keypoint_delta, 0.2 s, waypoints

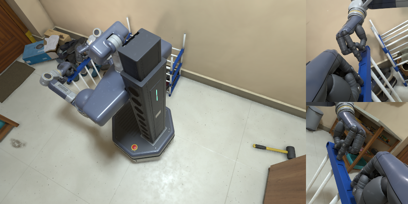R -582 998 910, -33 89 -30, -78 -44 -44, 0, tips 22 44 81, 17 48 124, 6 43 75, -10 40 66, -23 38 60. L -620 1001 823, 21 90 39, -24 43 -87, 0, tips 21 -44 80, 18 -48 125, 6 -44 74, -10 -40 66, -23 -39 60. Base. Camera 1586, -5 88 48, 100 5 0

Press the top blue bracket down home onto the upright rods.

R500501500500500500500500500t501500500i500500500m500500500r500500500l500500500 L500505500500499499500499499t500500499i499500500m500500501r500500500l501501501 B500500500
